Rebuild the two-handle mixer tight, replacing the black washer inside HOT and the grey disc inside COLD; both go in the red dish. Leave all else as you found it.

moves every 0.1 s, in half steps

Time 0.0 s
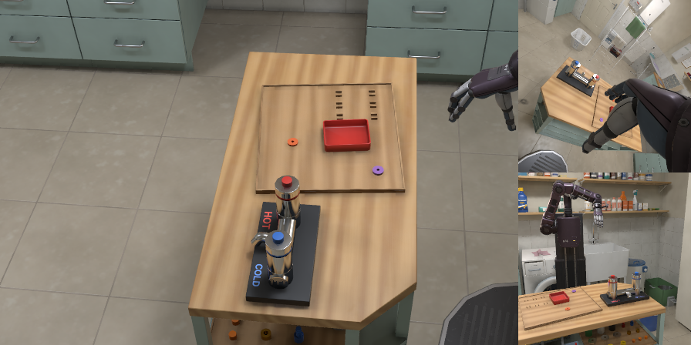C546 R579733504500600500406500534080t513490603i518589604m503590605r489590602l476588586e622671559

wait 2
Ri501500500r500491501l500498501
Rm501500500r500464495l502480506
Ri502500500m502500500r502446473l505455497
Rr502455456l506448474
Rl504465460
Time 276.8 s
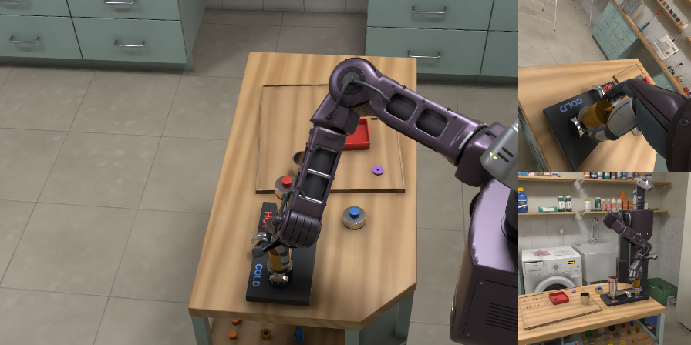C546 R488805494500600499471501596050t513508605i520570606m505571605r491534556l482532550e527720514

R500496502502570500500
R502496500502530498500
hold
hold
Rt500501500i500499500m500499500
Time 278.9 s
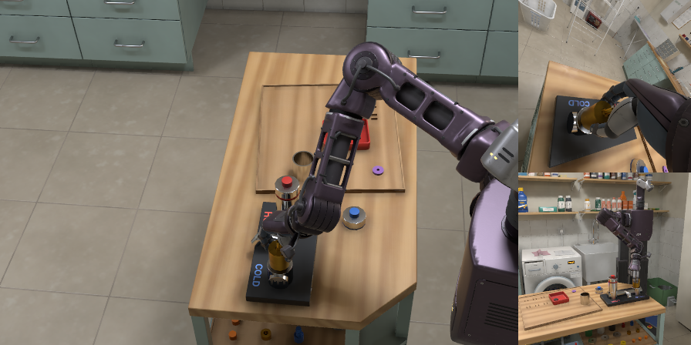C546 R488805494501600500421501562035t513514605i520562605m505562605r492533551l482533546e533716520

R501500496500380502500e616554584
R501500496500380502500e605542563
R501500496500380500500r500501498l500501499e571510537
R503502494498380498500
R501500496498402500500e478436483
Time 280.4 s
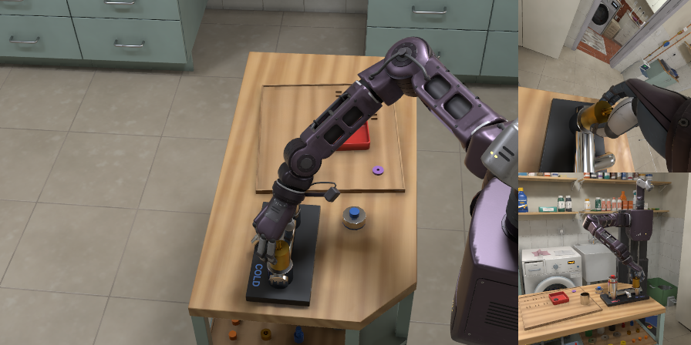C546 R488805494500600500437500422035t513515605i520563605m505562605r492535547l481535543e553726533

R502500498500412500500t501517497i498491499m500492498
R501500496498388500500t500519495i498490498m500491497
R503500496498380500500t500519496e428530459
R504500498500380500500e415508446
R502500498502382500500e411492437
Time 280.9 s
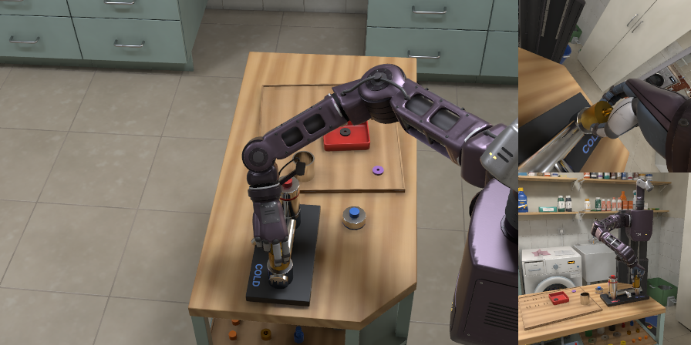C546 R488805494500600499525499403034t513515605i520562605m504562605r492536547l481535543e541735526

R503502496502386500500e408472427
R503502496500396500500e404442413
R502500498502414500500
R500498500502448502500i499492499m501494499
hold
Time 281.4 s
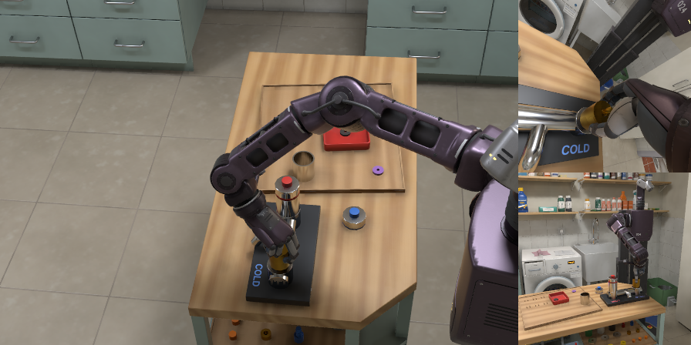C546 R488805493500600499581500441035t515514605i520562605m505561605r492536547l481535543e522725509

R502500502
hold
Rt499518496
R502500498502500500500t500508499i500496499m500497499e490488487
Rt501500500i500501500m500501500
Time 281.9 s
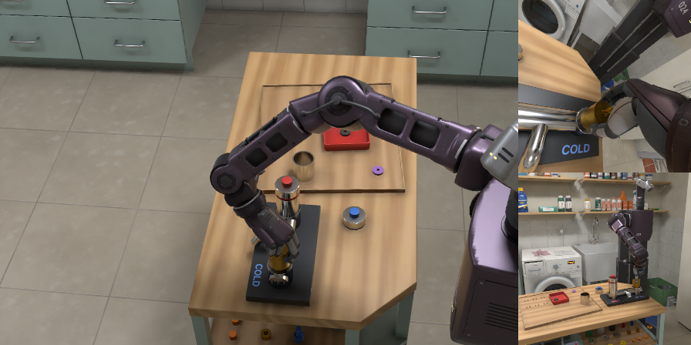C546 R488805494500600499581500441035t513514605i520562606m505562605r492536547l481535543e521724508

Rt501497500i500503500m500503500
Rt500496500i500505500m500504500
R502500500t500493500i500509500m500509500r500499502l500499502
Rt499495500i500506500m500507500r500499503l501498505
Rt499498500l500499504
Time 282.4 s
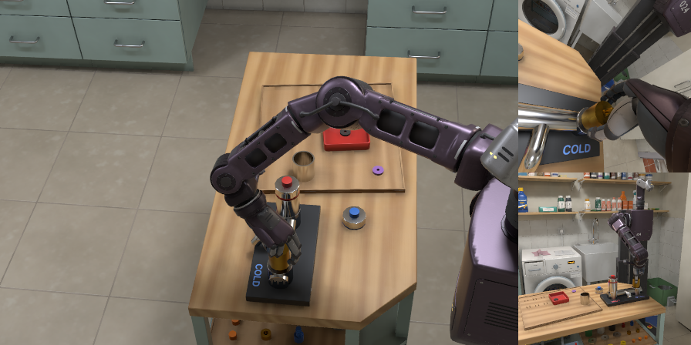C546 R488805494500600500581500441051t513507605i520571606m505570605r492535549l482533546e521723508

Rm500501500r500499505
R501498496500532500500l500500501e517510526
R502500498500576500500r500499504l501500501e553524566
R502500500500608500500
R502498502500618500500r500500502l500500501
